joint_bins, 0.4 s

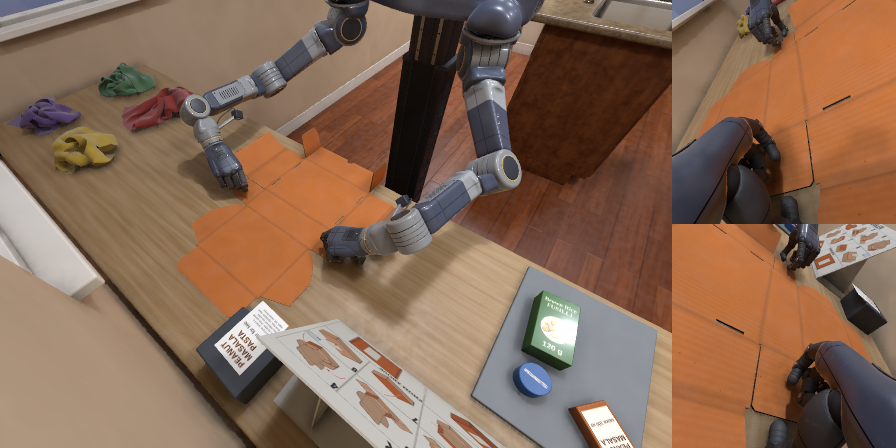R joints 38 63 -56 51 91 -81 -73, 600 -219 0, 4 13 -99, 27 95 14, 26, tips 16 18 106, 16 75 108, 6 44 74, -10 40 66, -22 39 60. L joints 33 64 -59 52 92 -77 -70, 606 166 -1, 4 -13 -99, -24 96 -14, 26, tips 16 -19 106, 16 -75 108, 6 -44 74, -10 -40 66, -22 -39 59. Torso joints 532. Base. Camera 922 412 638, -47 -39 -79, -61 79 -2

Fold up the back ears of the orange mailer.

126 127 128 131 127 130 132 69 128 128 128 128 128 128 128 128 128 128 128 128 128 128 128 125 130 123 127 132 133 131 71 128 128 127 128 128 128 128 128 128 128 128 128 128 128 128 129 128 128 128
